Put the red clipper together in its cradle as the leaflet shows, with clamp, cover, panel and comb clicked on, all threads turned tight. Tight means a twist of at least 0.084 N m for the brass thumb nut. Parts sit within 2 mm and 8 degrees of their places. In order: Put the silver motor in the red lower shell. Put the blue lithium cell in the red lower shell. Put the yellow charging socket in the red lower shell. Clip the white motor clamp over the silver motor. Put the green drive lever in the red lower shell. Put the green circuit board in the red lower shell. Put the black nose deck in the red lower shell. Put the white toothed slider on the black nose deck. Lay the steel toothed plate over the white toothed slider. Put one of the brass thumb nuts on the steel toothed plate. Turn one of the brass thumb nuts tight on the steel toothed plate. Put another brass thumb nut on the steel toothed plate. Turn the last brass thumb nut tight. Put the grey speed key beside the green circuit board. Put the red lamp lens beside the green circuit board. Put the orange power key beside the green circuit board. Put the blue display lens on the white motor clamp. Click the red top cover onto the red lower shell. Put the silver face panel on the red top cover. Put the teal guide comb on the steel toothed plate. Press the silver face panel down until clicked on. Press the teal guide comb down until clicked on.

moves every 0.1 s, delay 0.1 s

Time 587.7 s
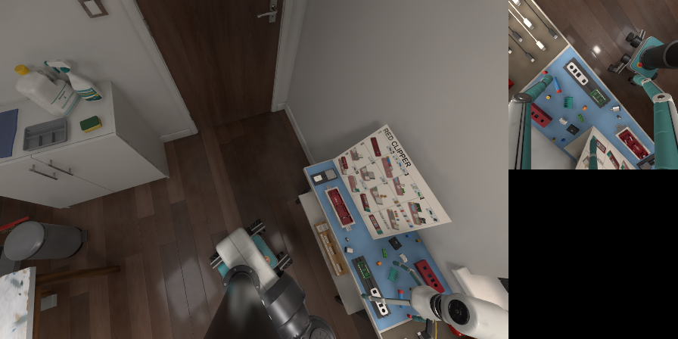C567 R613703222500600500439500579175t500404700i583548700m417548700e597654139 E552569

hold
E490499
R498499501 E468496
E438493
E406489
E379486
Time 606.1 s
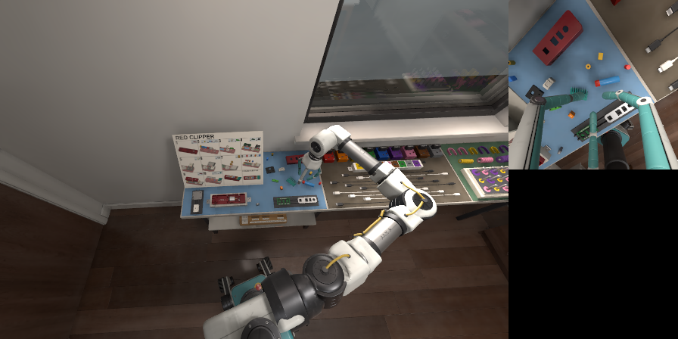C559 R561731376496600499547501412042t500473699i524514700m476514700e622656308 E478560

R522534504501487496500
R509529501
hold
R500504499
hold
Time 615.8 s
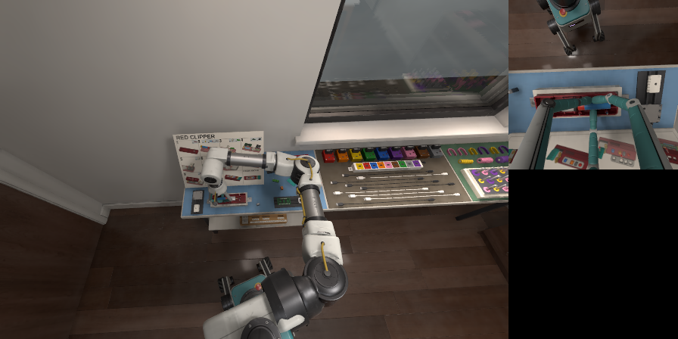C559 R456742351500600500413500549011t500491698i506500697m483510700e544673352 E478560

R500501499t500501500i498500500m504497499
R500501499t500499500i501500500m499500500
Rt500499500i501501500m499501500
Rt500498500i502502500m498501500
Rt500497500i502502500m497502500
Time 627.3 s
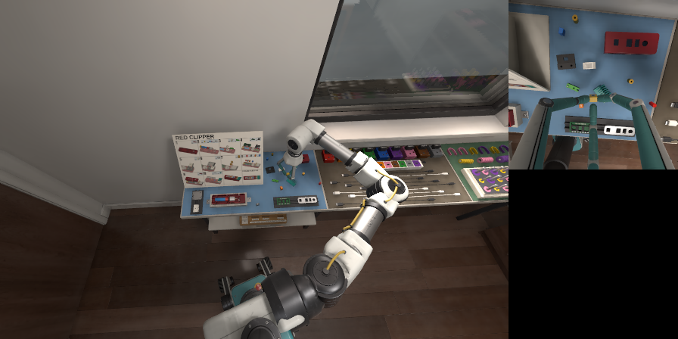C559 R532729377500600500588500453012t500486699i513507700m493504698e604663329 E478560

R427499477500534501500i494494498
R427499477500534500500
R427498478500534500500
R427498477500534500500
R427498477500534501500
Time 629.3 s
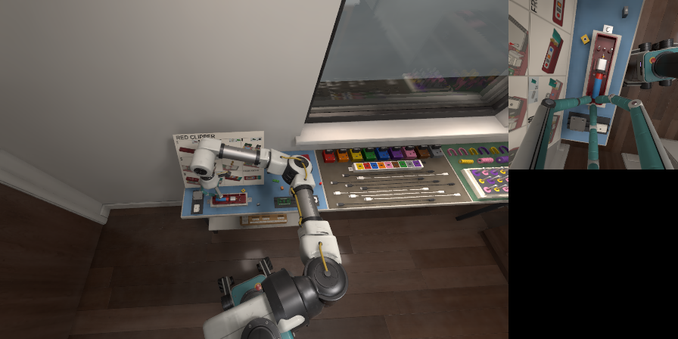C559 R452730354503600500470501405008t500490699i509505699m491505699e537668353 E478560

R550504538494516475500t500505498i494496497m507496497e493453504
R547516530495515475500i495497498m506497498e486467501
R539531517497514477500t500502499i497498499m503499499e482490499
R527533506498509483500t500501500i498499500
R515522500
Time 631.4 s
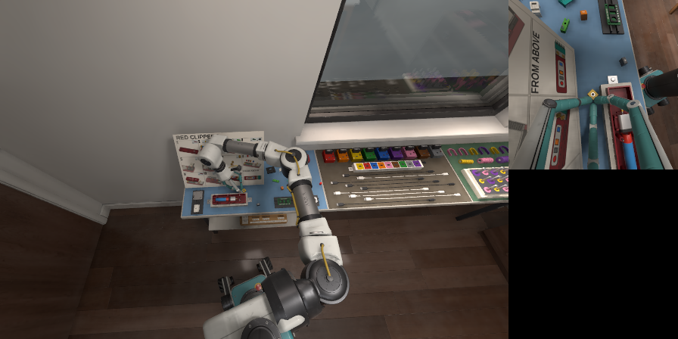C559 R479746366540590486449509414004t500491699i507504699m493504699e533661353 E478560

R524498498i501501501
R525499498i502501501
R526499498i503502502
R526499497i504502502
R526498498i501500500
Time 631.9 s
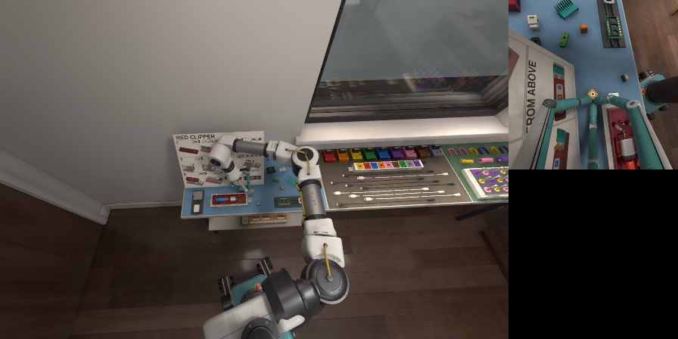C559 R489746366540591486449509414005t500491699i508505700m493504699e543660354 E478560

R525498498
R525499498
R526499498
R526499498
R525498498
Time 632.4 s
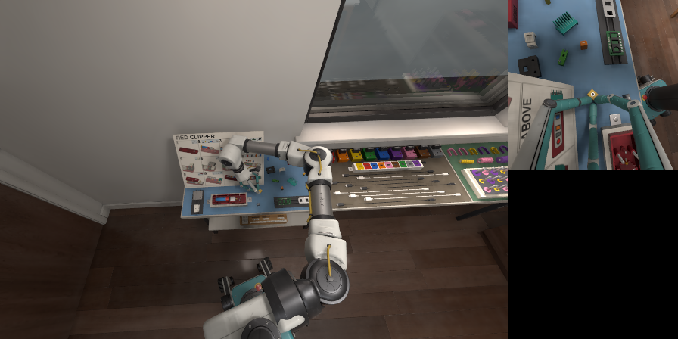C559 R500746365540591486449509414005t500491699i508504699m493504699e554659353 E478560

R519497498
R508496499t500499500i501501500m498501500
R500490499t500493500i506504500m494504500
R498482499t500488500i510506500m489506500
R498477499t500487500i512507500m488507500
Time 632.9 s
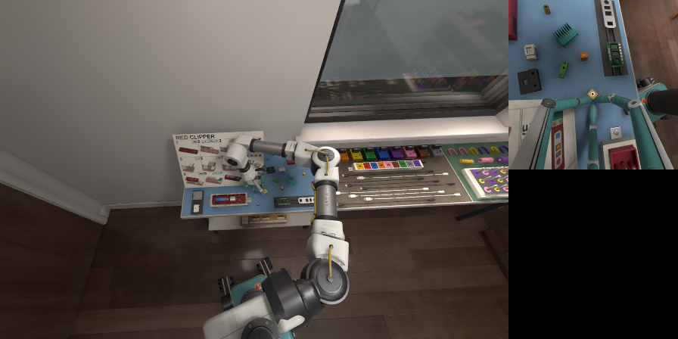C559 R505744365540591486449509414013t500487699i511506699m489506699e560658352 E478560

R500475498
R499480499t500496500
hold
hold
hold
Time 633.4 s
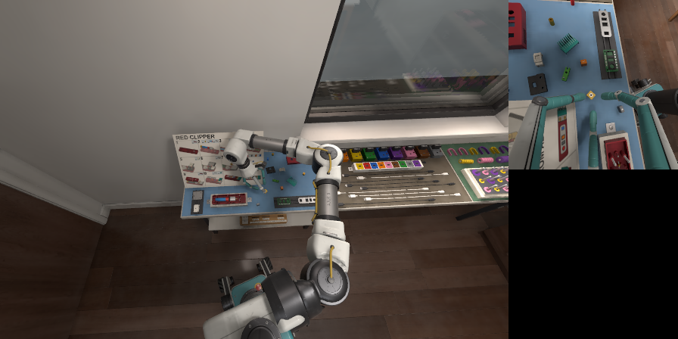C559 R505737365540590486449509414036t500476699i521512699m479512699e560655352 E478560

R500497499500499501500
R499488500497496506500t500505500i496498500m504498500
R499478501493493512500
R504476502489490518500i496498500
R511480504487488523500t500503499i495497499m504497499
R518487505486488527500t500511496i486492495m513492495
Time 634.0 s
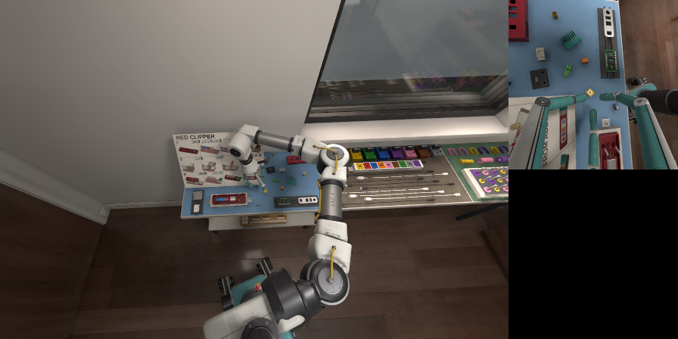C559 R505731366528594481457495410027t500481699i517510699m483510699e571654349 E478560

R521492506487488529500t500502499i497498499m502499499e554509478
R522496506489489531500t500497502i503502502m497502502
R522500506491489532500t500493503
R521505505492490533500
R520509505493491534500
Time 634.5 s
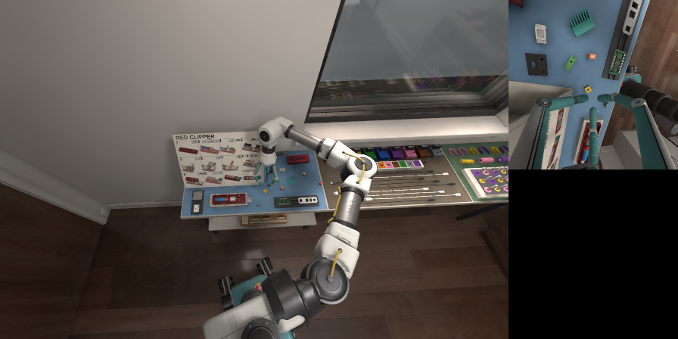C559 R511729367490593466483464408024t500481700i515509700m484509699e592659338 E478560

R517513504494493533500i501500500
R515516503496493533500
R510520502498494532500
R507524500499495530500
R501527498500497525500
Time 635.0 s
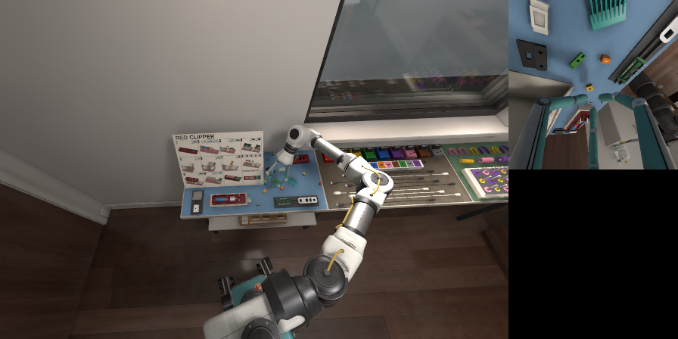C559 R515734368456578456511456411025t500481700i516509700m484509700e602666330 E478560

R498527496501498520500
R496518496501499513500
hold
R498502497
hold
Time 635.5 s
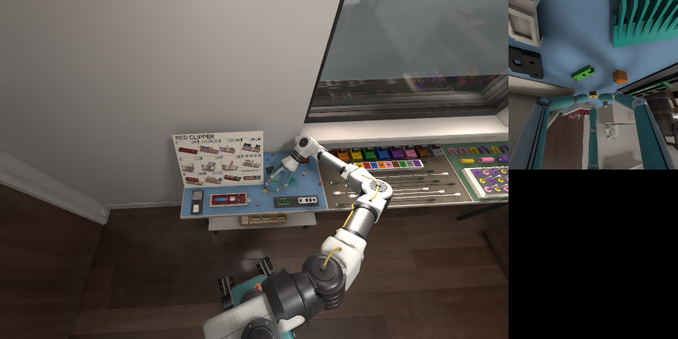C559 R513742367437563454525461411025t500481700i517509700m484509700e604674326 E478560

hold
hold
hold
R498502497
R495505495
R493507494
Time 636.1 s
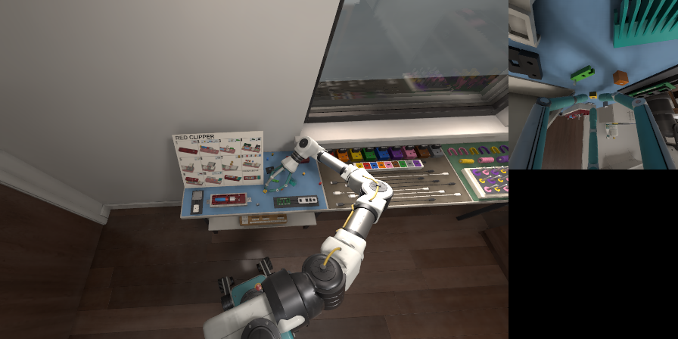C559 R513743367437563455525461411025t500481700i517509700m484509700e604674326 E478560

R492507493
hold
hold
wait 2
Rt500505500i495497500m505497500
hold
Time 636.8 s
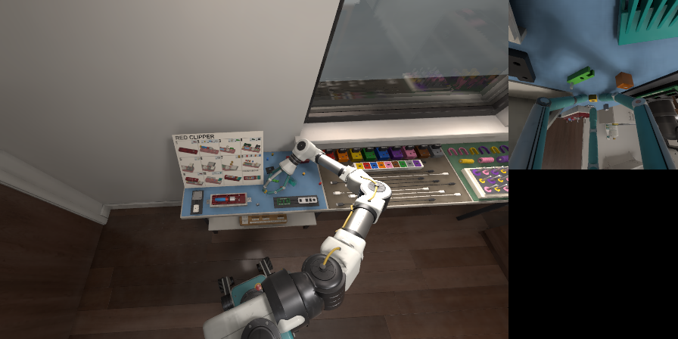C559 R511746365437563455525461411025t500481699i517509700m484509700e604675326 E478560

Rt500505500i495497500m505497500
Rt500501499i497498498m502499499
Rt500505498i492495496m506497497
Rt500507498i491494496m507496497
R499498499t500507498
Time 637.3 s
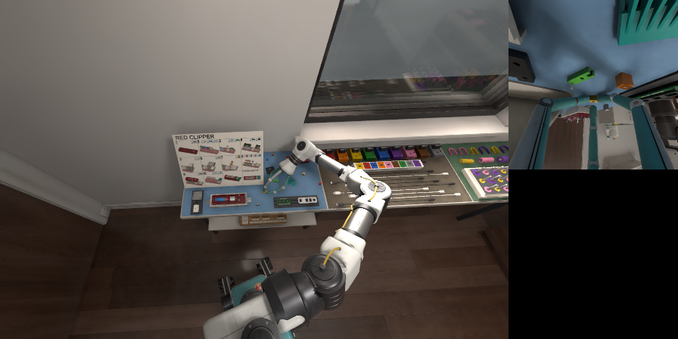C559 R511746365437563455525461411015t500485699i512508699m490506699e604675326 E478560

R499496499t500507498i494492498
R499493499i495491498
R500490499i496491498
R500488499
R500487498
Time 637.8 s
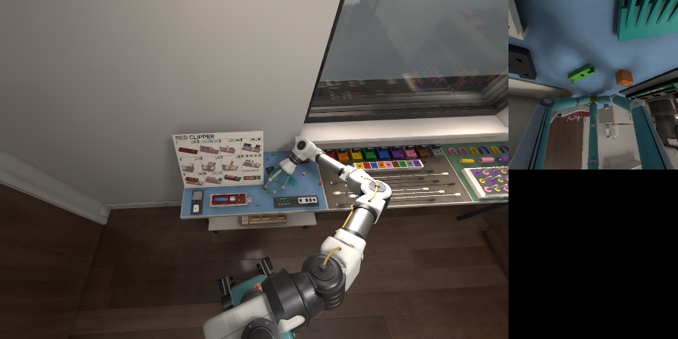C559 R511744366437563455525461411009t500486699i510508699m496503697e604674326 E478560

R499489498
hold
hold
hold
R503493501504500497500i495490497
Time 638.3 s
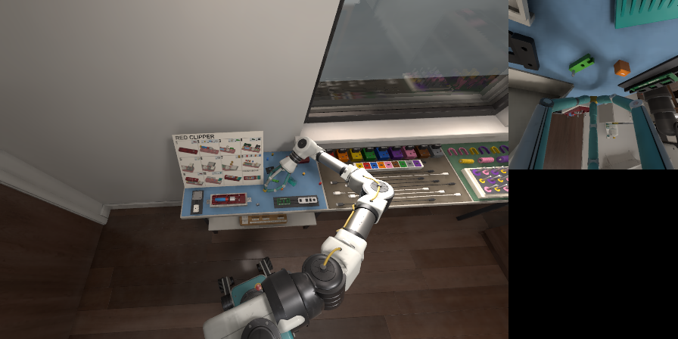C559 R511741365437563455525461411009t500486699i511508699m496503697e605673325 E478560

R506488503508500493500
R505486501513501489500t500505498i497492497m499500500e511480494
R500489496516501486500t500504499i498494499m497502501e511477494
R494492491518501484500t500500501i497503501m499500501e510480494
R491494488520501482500t500497502i502505502m495503502
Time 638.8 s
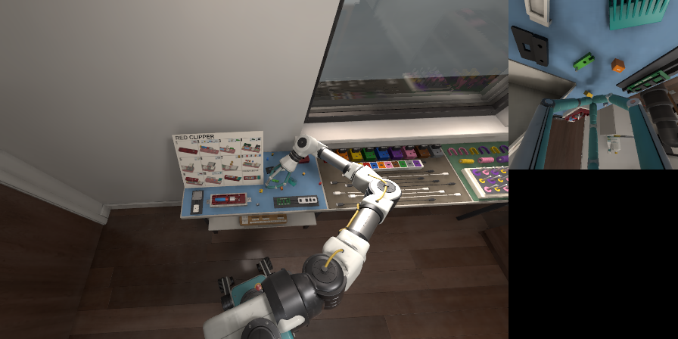C559 R513738367445575464521470407003t500491697i508500697m495503697e608668324 E478560

R489495487521500481500t500499501i498502500m500500501
R488495486521500480500t500498501i503503501m497502502
R488496486521500480500
R491497490516501485500
hold
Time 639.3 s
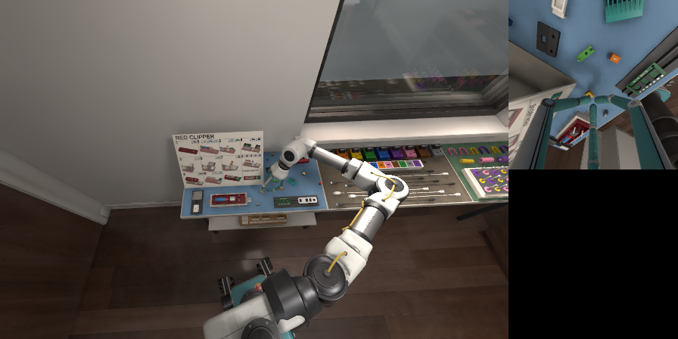C559 R510738363471595493515497401009t500488699i509506699m491505700e608661326 E478560

hold
hold
hold
R495499491505503498500t500497500i503502500m497502500
R490499484509506496500t500492500i508504500m492505500
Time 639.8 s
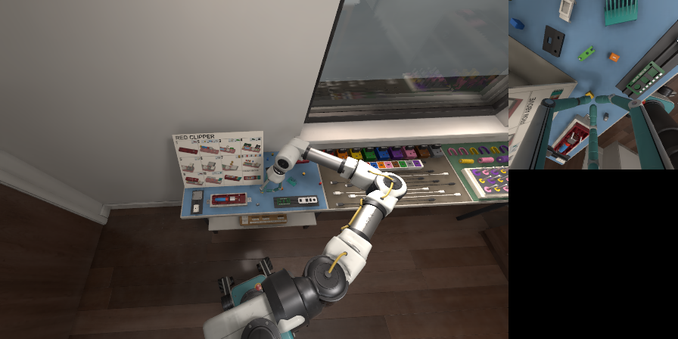C559 R510738363476597499513502401011t500488699i510506699m490506700e607661326 E478560

R487499481515509493500
R488499482518511492500m495503500
R489500485521512491500
R490500487523512491500
R491501488525513491500
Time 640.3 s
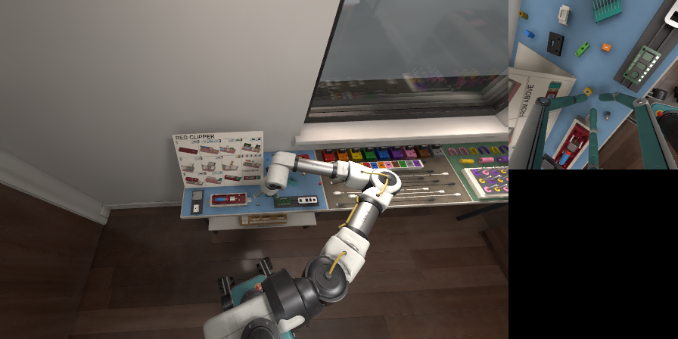C559 R506738358489595528500528404027t500480699i517510699m483510700e601660332 E478560

R492502490525513491500
R493503491525512492500
R493503493525512493500e447515528
R494505495525512494500e442510528
R495506498524511494500e438505526
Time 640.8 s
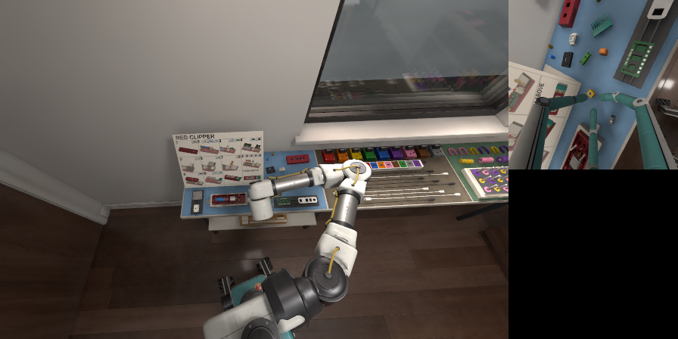C559 R505739357508579561489561422027t500480699i517510699m483510700e580666344 E478560

R498509504521509495500e445501519
R500511509517507496500e459499513
R502509508511505498500e477499507
hold
hold
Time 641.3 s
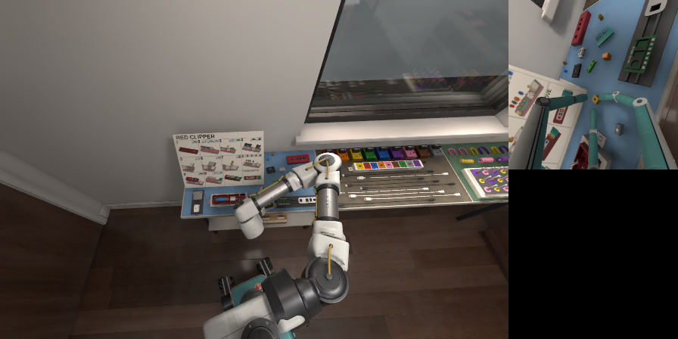C559 R506742360518563575485577439027t500480699i517510699m483510700e564666350 E478560

hold
hold
R499502503e502497499
R500505506e502493500
R501507509e502491500
R501508508e502492500
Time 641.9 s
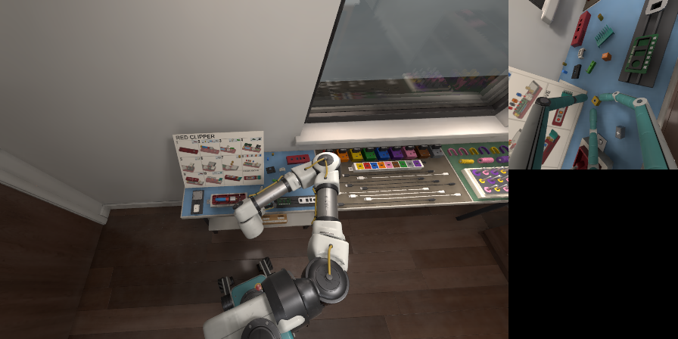C559 R506744362518563576485578439027t500480699i517510699m483510700e563664351 E478560

R501505506e502494500
hold
hold
hold
hold
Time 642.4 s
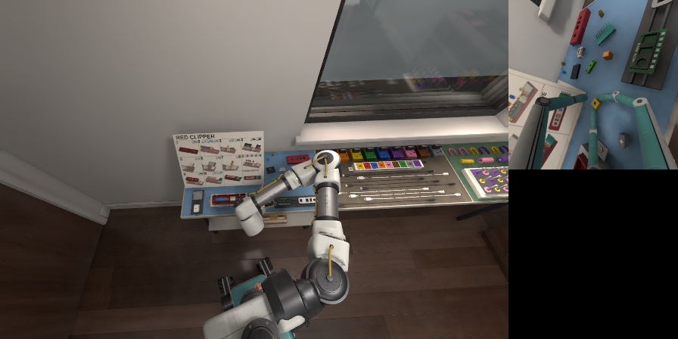C559 R506745364518563576485578439027t500480699i517510699m483509700e563663351 E478560

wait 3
R499500498
hold
hold
Rm499502500
hold
Ri500502501m499503500
Rt500505500i496499500m504499500
hold
Rt500505500i495499500
Rt500504500i496498500m504498500
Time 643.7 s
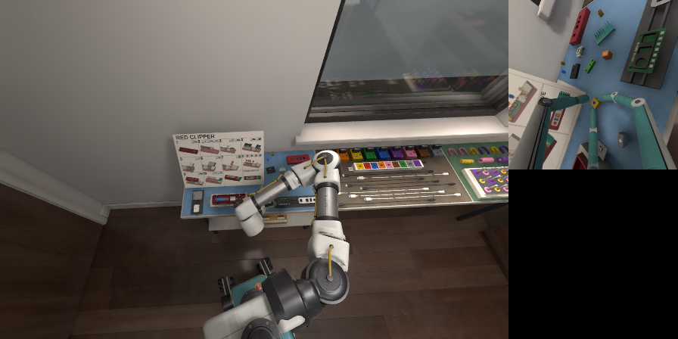C559 R506746364518563576485578439019t500485699i514508699m486508699e563663351 E478560

Rt500501500i500501500m500500501
Rt500503498i495498498m505497498
Rt500503499i495497498m506497498
Rt500504499i493496498m507496498
Rm506498498
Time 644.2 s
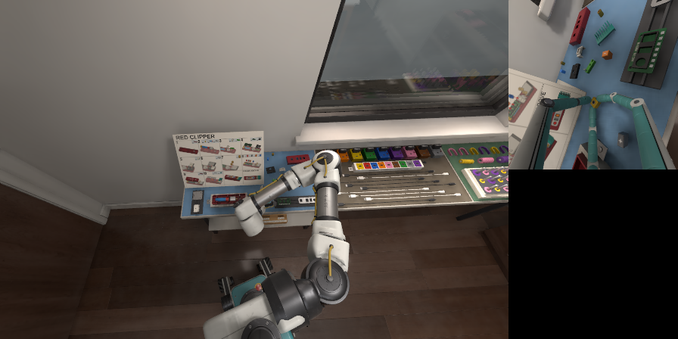C559 R506746364518563576485578439013t500490698i513506699m487506699e563663351 E478560

hold
hold
hold
R500497499
R500496499e500493500
R500493499e498487501
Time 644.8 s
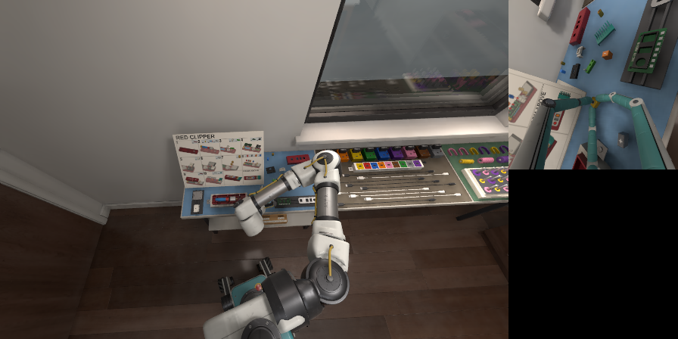C559 R506746364518563576485578439011t500491698i513505699m487505699e563663351 E478560

R499490499e497485501
R499488499e498484501
R500488499e498485500
R500490499e498486500
R499493499
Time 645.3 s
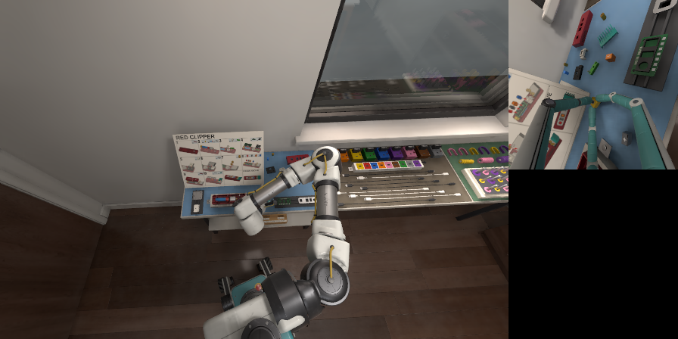C559 R506742364518563576485578439011t500491698i513505699m487505699e561657352 E478560

hold
R500498498
hold
hold
hold
R499494495495500501500e508488498
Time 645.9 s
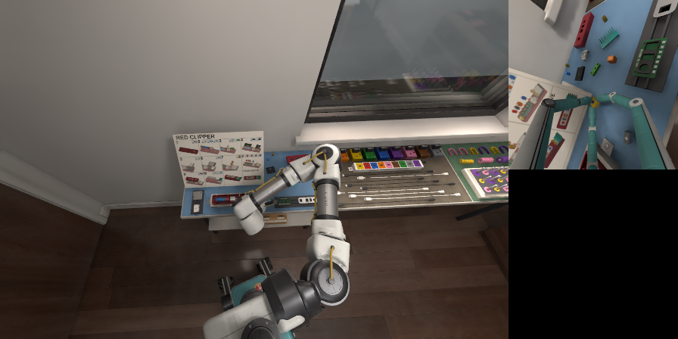C559 R506741364518563576485578439011t500491698i513505699m487505699e560655352 E478560

R498489492490500502500e517482496
R499487495484500504500e534477491
R501490500480500506500
R503492507477500507500
R504494510475500508500
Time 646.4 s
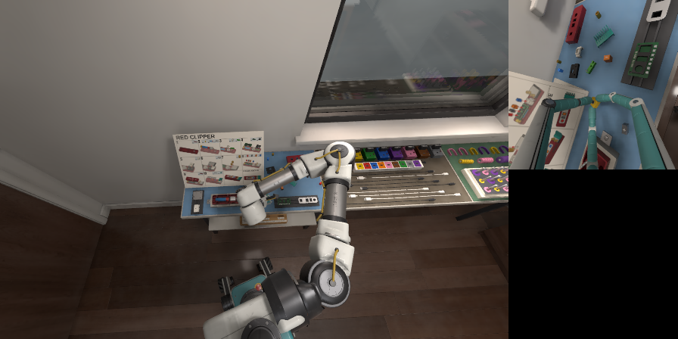C559 R506739362515577562482564425011t500491698i513505699m487505699e569648350 E478560

R505494513474499508500
R505495514473499509500
R505496515472499509500
R504496515471500509500
R504497516471500509500
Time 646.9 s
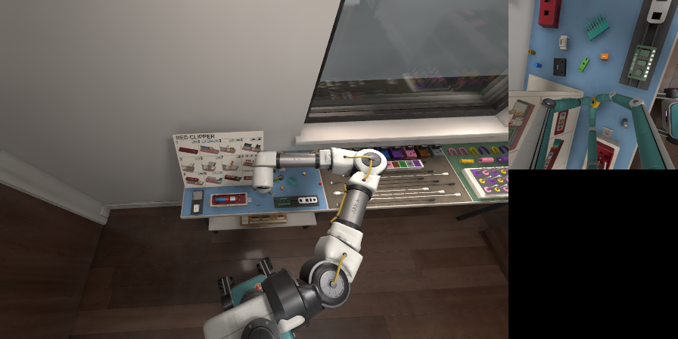C559 R508738366504596527477527407011t500491698i513505699m487505699e589646341 E478560

R504499516472500509500
R505500515473499509500
R504501513474499508500
R503503510476499507500e489512507
R502506507477500506500
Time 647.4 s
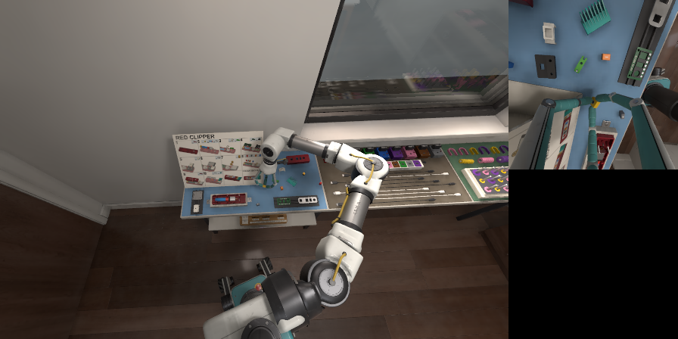C559 R509739370491598482477480405011t500491698i513505699m487505699e591652339 E478560

R500511502480500506500
R499515497484500505500
R499514496490500503500
R499510497
R499506498
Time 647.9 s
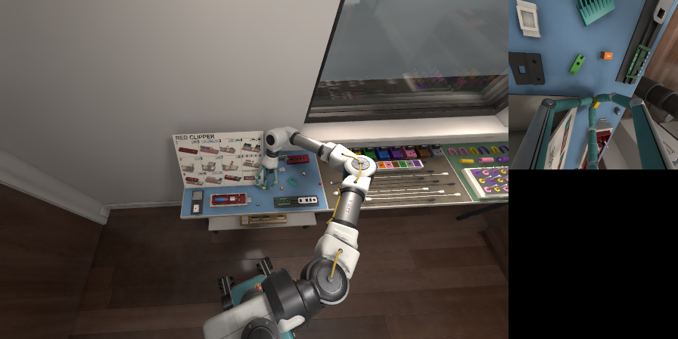C559 R509744369485591461479458412011t500491698i513505699m487505699e587658342 E478560

R499505498
hold
R499502499
Rt500498500i497500499m504500499
Rt500493501i501503500m499503500
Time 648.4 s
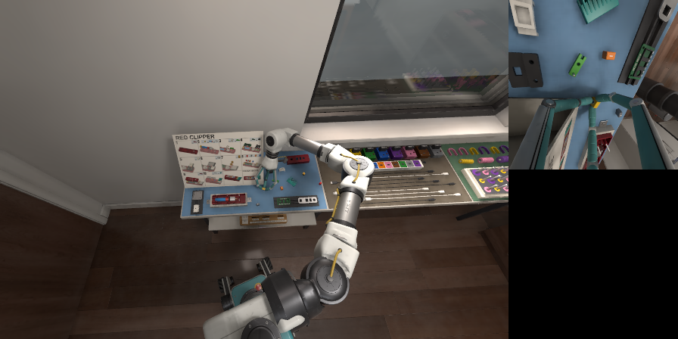C559 R508746369485591461479458412012t500491698i513505699m487505699e586659342 E478560

R500499498t500490502i504505501m496505501
hold
Rt500493501m497503501
Rm499501500
Rt500493501
